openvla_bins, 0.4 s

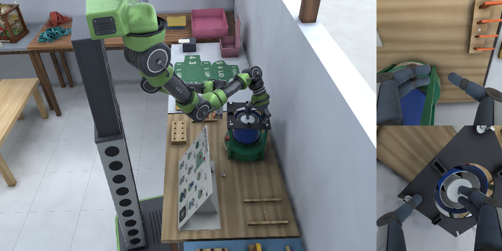R 343 -41 1663, -2 73 68, -74 -47 48, 71, tips 0 -44 145, 12 45 147, -12 45 147. L 176 -61 1871, 4 76 65, 14 -65 75, 30, tips 0 24 130, 12 -23 131, -12 -23 130. Base. Camera 1327, -4 -76 -65

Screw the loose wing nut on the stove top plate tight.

139 126 130 128 128 128 146 128 127 128 128 128 128 128 128 128 128 128 128 128 128 128 61 128 128 128 128 128 128 128 128 128 128 128 128
